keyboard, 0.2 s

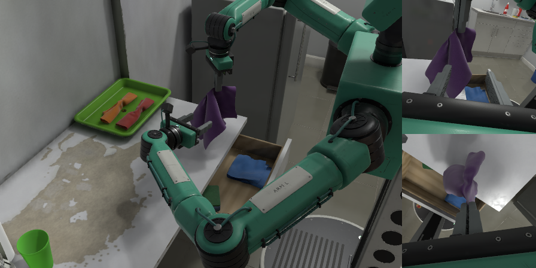R 61 698 1129, 0 100 0, -34 0 94, 2. L 0 733 987, 58 17 79, 81 0 -59, 60. Base. Camera 1692, 0 62 78, 100 -1 0

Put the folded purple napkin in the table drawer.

R> d5 r3 s4 q5 z2
